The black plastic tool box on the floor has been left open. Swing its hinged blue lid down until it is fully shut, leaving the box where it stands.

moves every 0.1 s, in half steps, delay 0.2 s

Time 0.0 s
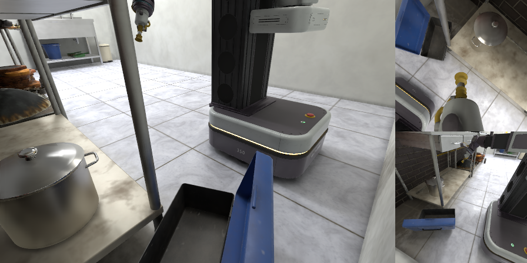C528 R451508428487583446403478489040e482465462

hold
R515500492503500500500
R535500479508500500500
R561498466515498502500
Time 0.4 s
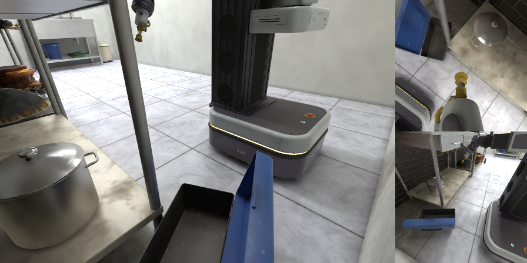C528 R451508428487583446403478489040e482465462

R578498455520498504500
R593498448521496505500
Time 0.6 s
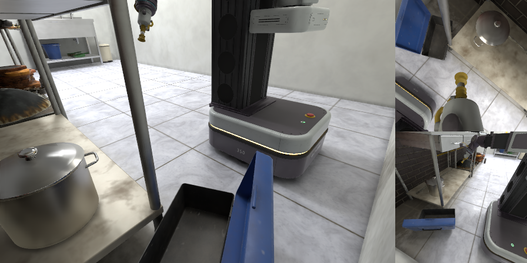C528 R456508426487585449403478488040e484465460

R600498441522494507500
R605496440521494508500
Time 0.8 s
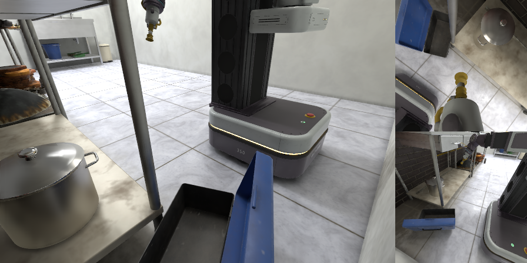C528 R464508421486588455404477486040e491463454

R605496440519492509500
R603498441518492511500
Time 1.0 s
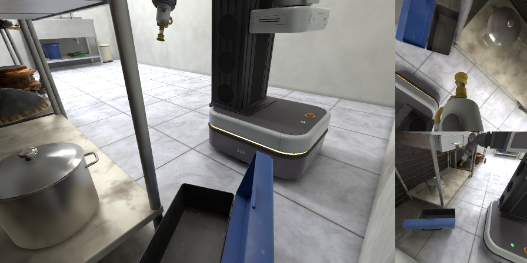C528 R474508415485591462405476482040e501462447

R603498441515490511500
R605498440514488512500
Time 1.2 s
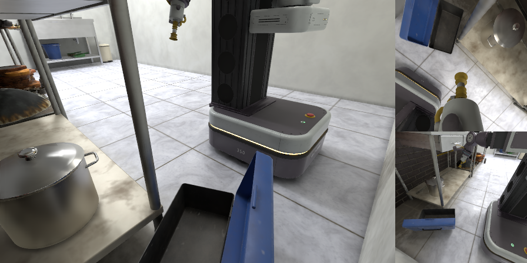C528 R484507409482593468406474478040e511461440

R603498441512486510500
R606498438511486512500
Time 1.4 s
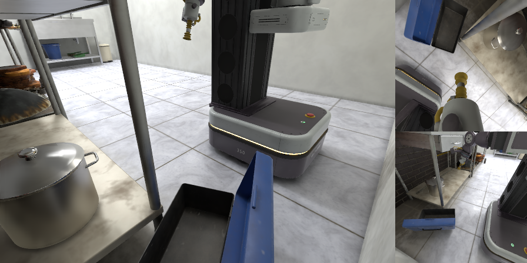C528 R495507403479594472408472473040e521460434

R605498440508484512500
R605498440506484513500
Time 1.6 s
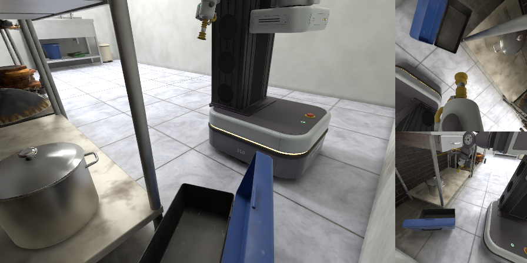C528 R505507397477594475411469467040e531460429

R603498441505482512500
R605498440505482512500
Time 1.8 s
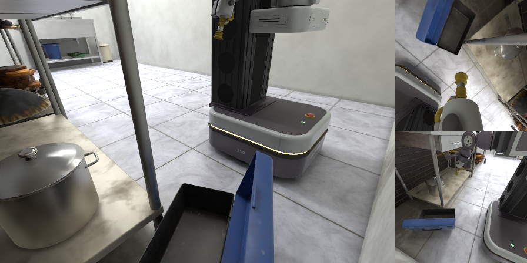C528 R515507391474594476414466462040e541460423

R605498440504482510500
R599498442501482510500
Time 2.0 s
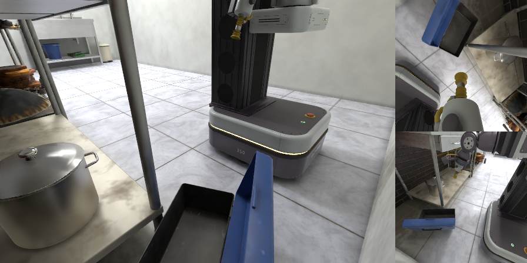C528 R526507385471593477418464456040e550460419

R591498449501482510500
R575498458501484507500
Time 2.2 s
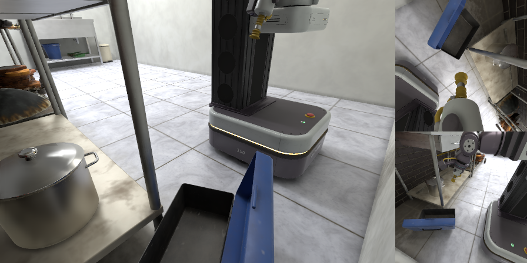C528 R536506379469592476422461451040e559460414

R557500467501488504500
R535500479
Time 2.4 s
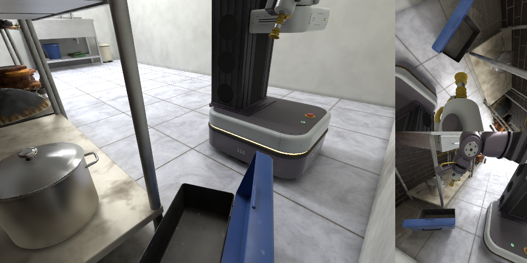C528 R545506374467591475427459446040e567460410

R516500491
hold
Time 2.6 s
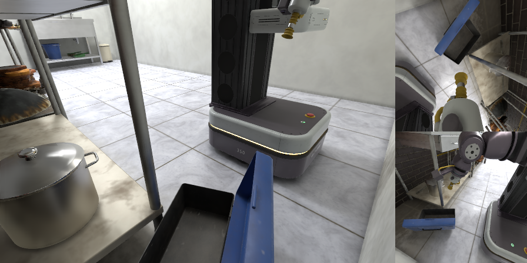C528 R550506371467591474429458443040e572461408

hold
hold
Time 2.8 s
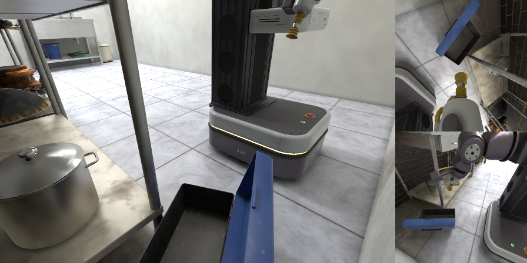C528 R551506370467591474429458443040e574461407

R500502500
R500510500e500510503
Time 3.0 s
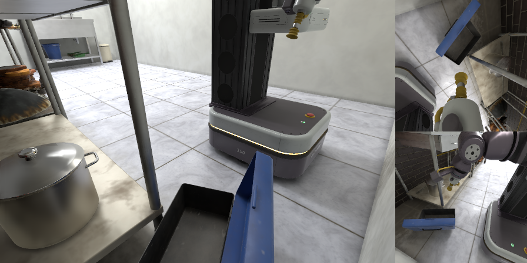C528 R551506370467591474429458443040e574461407

R500520500e500522503
R500532500e500534503
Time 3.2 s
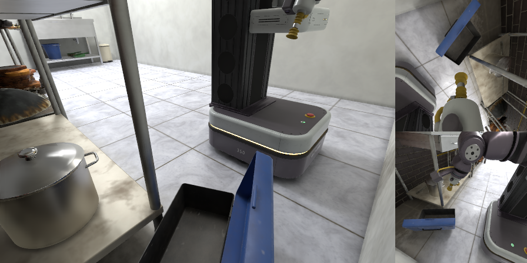C528 R551507371467591474429458443040e574461407

R500542500e500544503
R500550500e500550503
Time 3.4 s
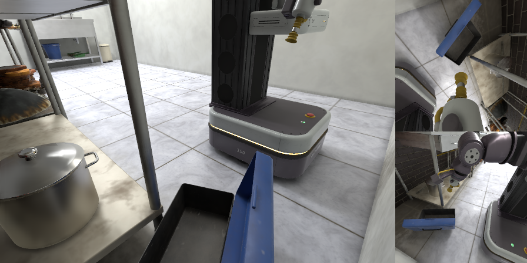C528 R551509370467591474429458443040e574462407

R500558500e501556501
R500554500e501552501
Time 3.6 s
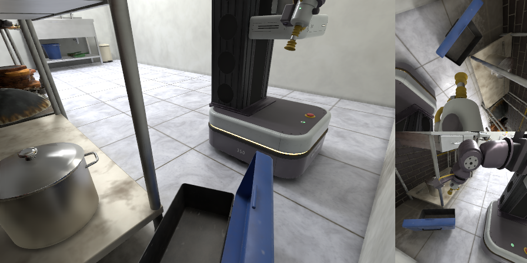C528 R551514371467591474429458443040e574467407

R500544500e501544501
R500538500e500540503
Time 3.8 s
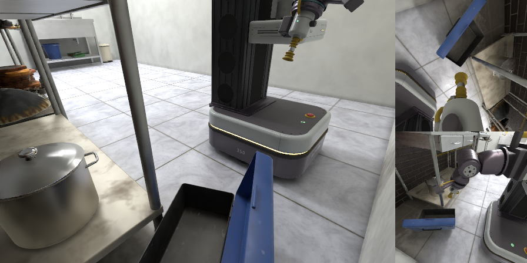C528 R551519370467591474429458443040e574472407

R500542500e500544503
R500546500e500546500
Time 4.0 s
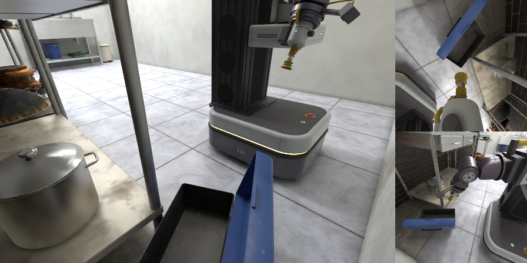C528 R551524370467591474429458443040e574477407

R500544500e500544500
R500540500e500542503
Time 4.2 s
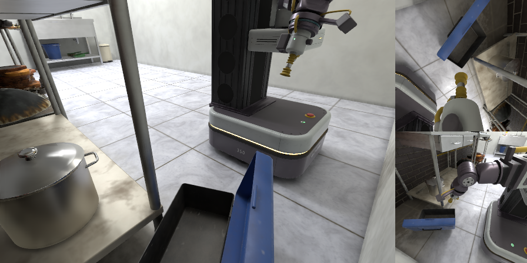C528 R551528370467591474429458443040e574481407

R500542500e500544503
R500546500e500548503
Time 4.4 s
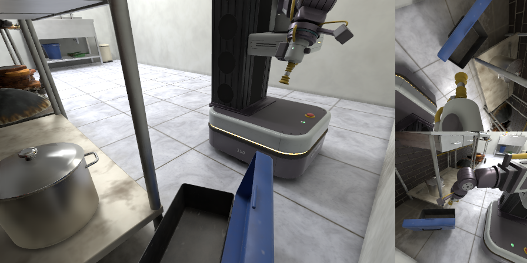C528 R551532370467591474429458443040e574485407

R500548500e500548503
R500546500e501546501
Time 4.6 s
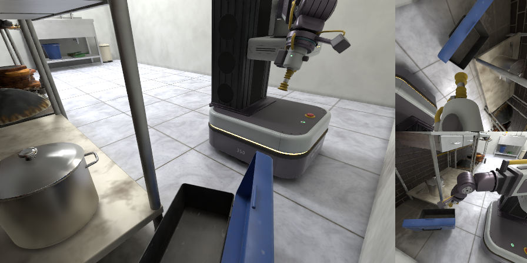C528 R551537370467591474429458443040e574490407

R500540500e500542503
R500544500e500546503
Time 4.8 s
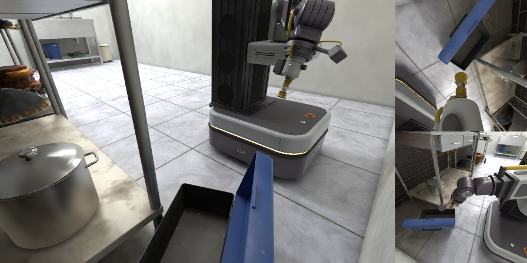C528 R551541370467591474429458443040e574494407

R500546500e500548503
R500550500e501550501
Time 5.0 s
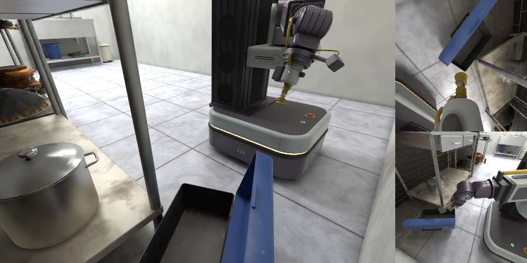C528 R551546370467591474429458443040e574498407

R500544500e501546501
R500546500e501546501
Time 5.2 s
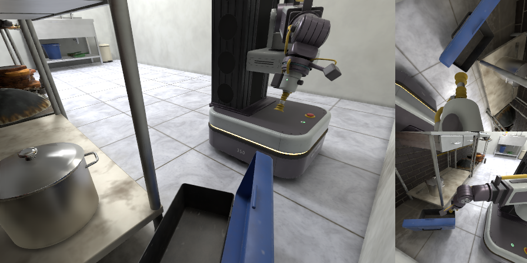C528 R551550370467591474429458443040e574503407

R500540500e500542503
R500538500e500540503
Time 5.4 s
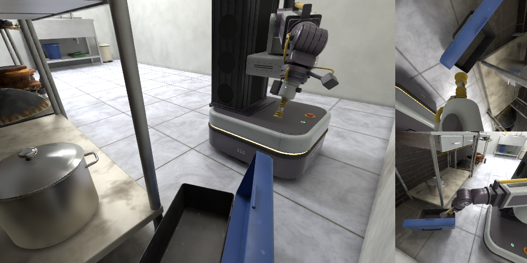C528 R551555370467591474429458443040e574508407

R500530500e500534503
R500522500
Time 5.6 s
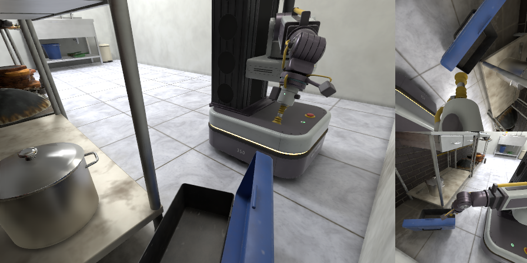C528 R551559370467591474429458443040e574512407

R500512500e503514503
hold
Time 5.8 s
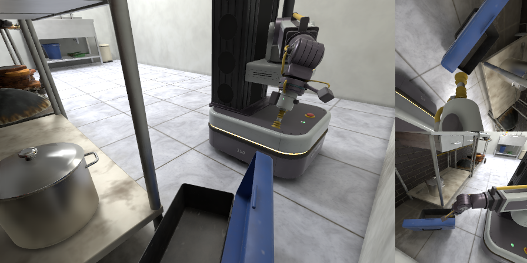C528 R551562370467591474429458443040e574516407

R500502500
hold
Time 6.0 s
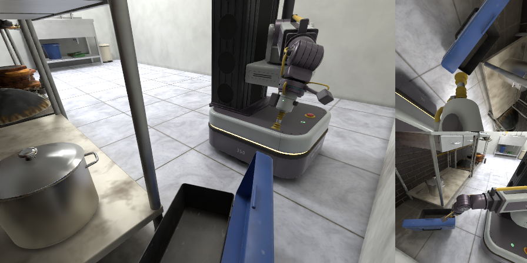C528 R551563370467591474429458443040e574517407

hold
R499516501506502497500
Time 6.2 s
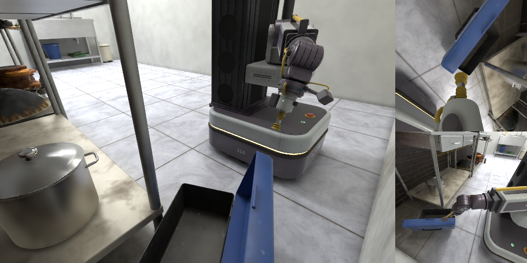C528 R551563370467591474429458443040e574517407

R496534501514504495500
R493552501523506493500
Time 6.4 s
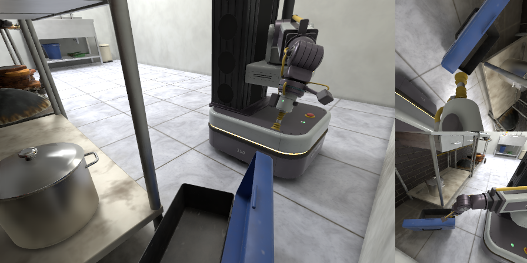C528 R551563371467591474429458443040e574517407

R490560501527506491500
R489566502530506491500
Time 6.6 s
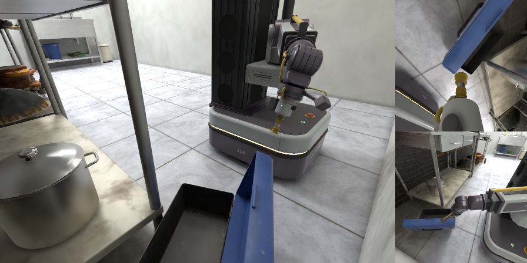C528 R550567371469593480427463442040e573519405

R489564502530506491500
R489554502527506491500
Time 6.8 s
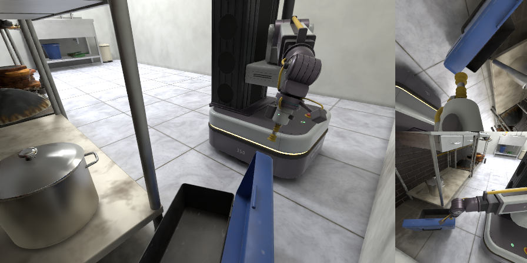C528 R549573371471595489425471440040e571523401

R490544504522506494460
R491534502513504496500
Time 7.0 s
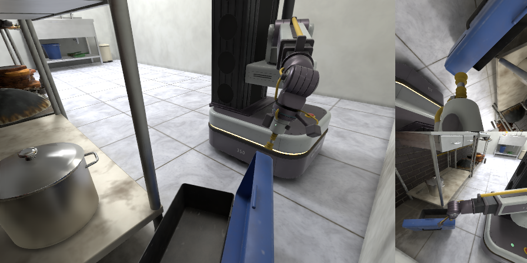C528 R548579371474597500423479439040e569527396

R494528503
R496522501
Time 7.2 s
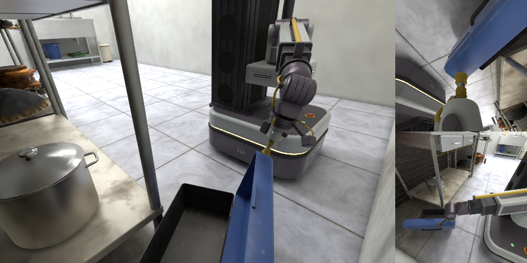C528 R547583371476597507422485440040e567531392

R496518501
hold
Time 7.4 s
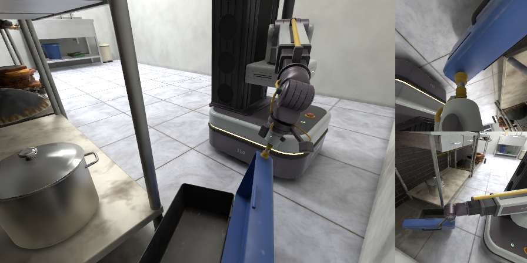C528 R546586372476597508421486440000e566534391

hold
hold
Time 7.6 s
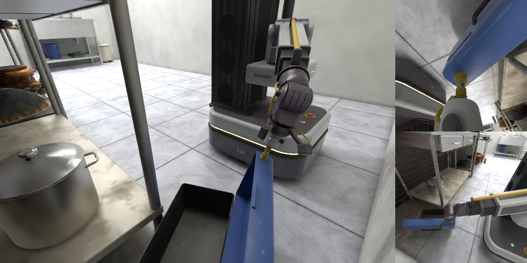C528 R546587372476597508421486440000e566535391

R487496504496500493500
R473490509494500487500
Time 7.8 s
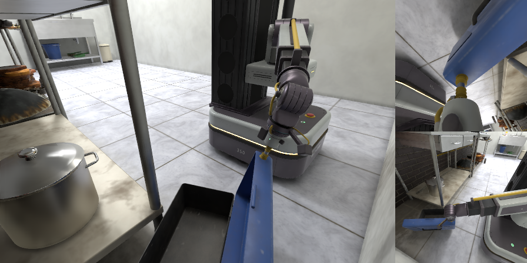C528 R546587372476597508422485440000e566535391

R453486513490500480500
R438486518487500474500
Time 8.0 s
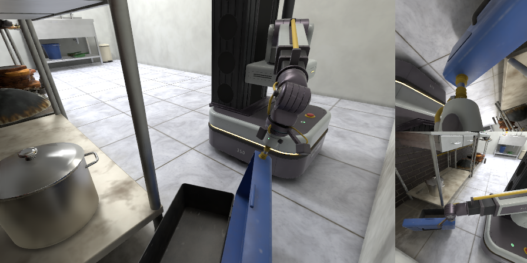C528 R545587372478597507421487440000e565535391

R424488524484500468500
R415492526483500464500
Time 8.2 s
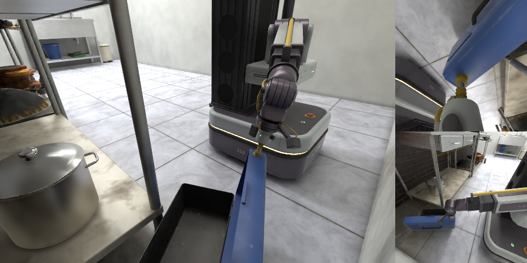C528 R540585374486599503420491440000e559533394

R411500527483502464500
R411508527482502465500
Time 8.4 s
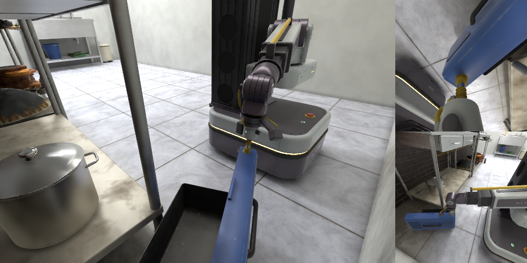C528 R532584376498600498420497440000e549532397

R411518527483502464500
R415524526483502464500
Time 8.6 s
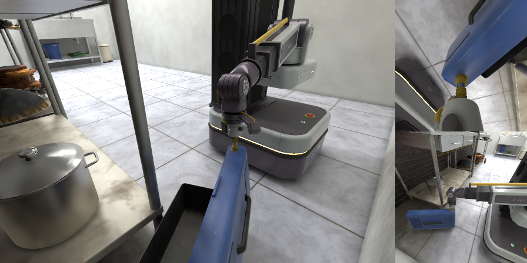C528 R524584379510599492419504441000e536531402

R417532525483502464500
R420540525483502464500
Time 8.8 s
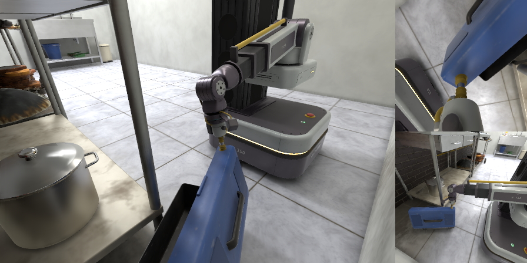C528 R515586381523596486420510441000e523534406

R424548524483504464500
R430554521485504465500
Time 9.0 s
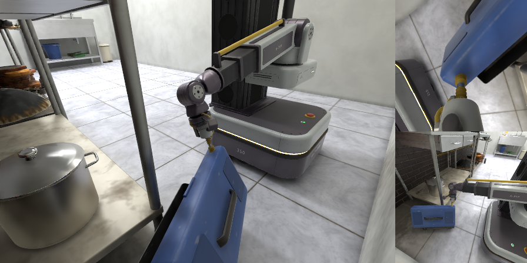C528 R507589384535591480421517440000e511538409

R434560520485504465500
R438566518486504464500
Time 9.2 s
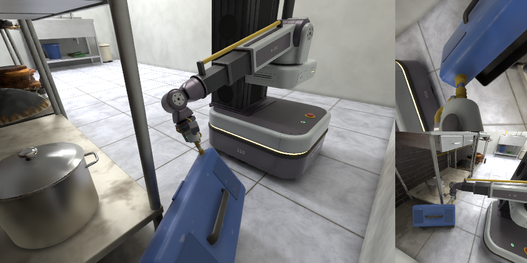C528 R499594386546585474423523440000e499544413

R445570517486504464500
R451574515486506464500
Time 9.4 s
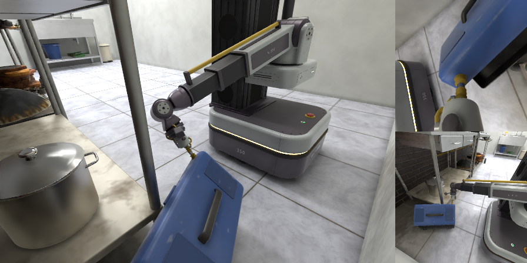C528 R493600388556577469426530440000e488553416

R457580512486506464500
R463582510486506464500
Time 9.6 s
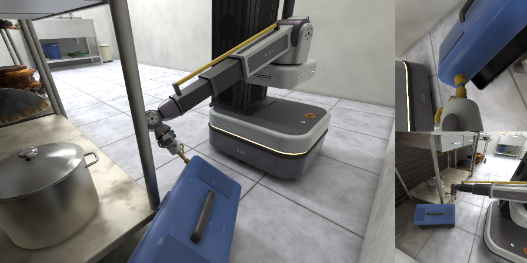C528 R487606390565567465430536439000e478562419

R471580507489504467500
R480574505490504468500
